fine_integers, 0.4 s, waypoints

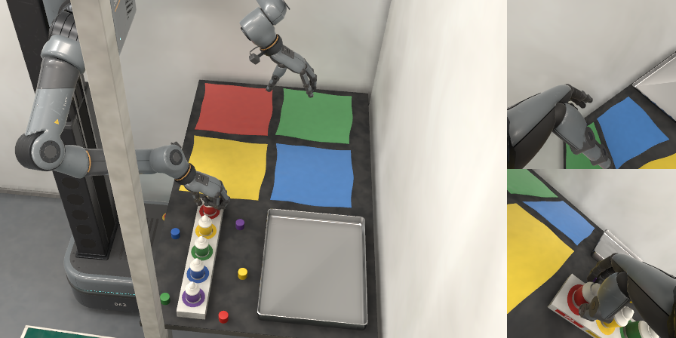R 392 -289 71, 1 0 -100, 100 0 1, 44, tips 16 16 124, 26 77 124, 6 77 125, -13 40 66. L 602 -75 345, 0 0 -100, -100 0 0, 96, tips 17 13 122, 29 -106 123, 6 -107 125, -18 -107 121. Base. Camera 587 -1446 1492, -4 68 -74, 100 9 2
39185,-28939,7126,22183,22153,127,4412,1632,1628,12367,2628,7692,12450,560,7688,12454,-1309,4003,6647,60188,-7534,34453,22215,-22213,-6,9600,1684,1261,12197,2906,-10595,12350,560,-10687,12460,-1799,-10704,12098,0,0,0

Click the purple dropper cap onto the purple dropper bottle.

40032,-29139,13407,21842,22485,12,4419,1632,1640,12368,2671,7695,12448,560,7734,12448,-1313,4072,6614,60193,-7541,34452,22213,-22211,-1,9600,1684,1261,12197,2906,-10595,12350,560,-10687,12460,-1799,-10704,12098,0,-1,0
